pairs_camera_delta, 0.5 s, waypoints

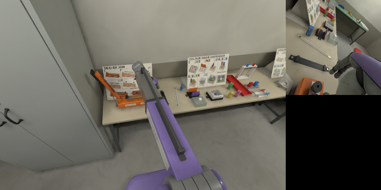R 76 -53 1005, -1 67 74, 98 15 -13, 42, tips 15 19 122, 24 76 123, 7 76 123, -9 31 78, -19 32 70. Base. Head -10 47. Camera 867, 0 -68 -73

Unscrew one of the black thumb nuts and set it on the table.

position x=+4 y=+18 z=+33 rotation rx=-0.5 ry=+19.4 rz=+20.6 grip=-1 thumb thumb_x=+0 thumb_y=+0 thumb_z=+0 index index_x=+0 index_y=+0 index_z=+0 middle middle_x=+0 middle_y=-1 middle_z=+0 ring ring_x=+0 ring_y=+0 ring_z=-1 little little_x=+1 little_y=+0 little_z=+0 | base forward=+0 left=+0 turn_left=+0.0
